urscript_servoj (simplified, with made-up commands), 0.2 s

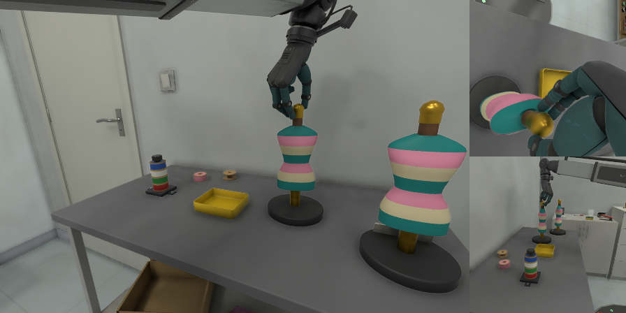R joints 22 99 191 13 -107 -164, 669 -223 1071, 45 -12 -88, -68 60 -43, 29, tips 15 24 122, 24 69 123, 6 67 123, -9 32 78, -18 32 70. Torso joints 699. Base. Camera 140 -317 1094, 87 43 -25, 43 -90 -4
servoj([0.3902, 1.7194, 0.191, 0.2325, -1.8596, -2.8674])
rq_move(176)
set_thumb([0.015, 0.024, 0.122])
set_index([0.024, 0.069, 0.123])
set_middle([0.006, 0.067, 0.123])
set_ring([-0.009, 0.032, 0.078])
set_little([-0.018, 0.032, 0.070])
set_torso([0.699])
set_base([0.000, 0.000, 0.0000])

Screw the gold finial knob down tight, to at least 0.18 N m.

servoj([0.3898, 1.7202, 0.188, 0.2477, -1.8321, -2.7436])
rq_move(187)
set_thumb([0.015, 0.023, 0.122])
set_index([0.024, 0.064, 0.123])
set_middle([0.006, 0.061, 0.123])
set_ring([-0.008, 0.031, 0.077])
